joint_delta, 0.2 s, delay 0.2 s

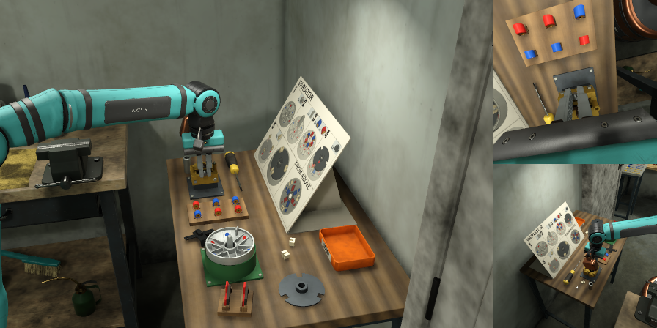R joints -41 7 94 0 79 -62, 569 434 74, -1 0 -100, -97 -23 1, 10. Camera 748 -791 826, -4 86 -51, 100 4 -2

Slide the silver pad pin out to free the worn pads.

R514492511500498486490
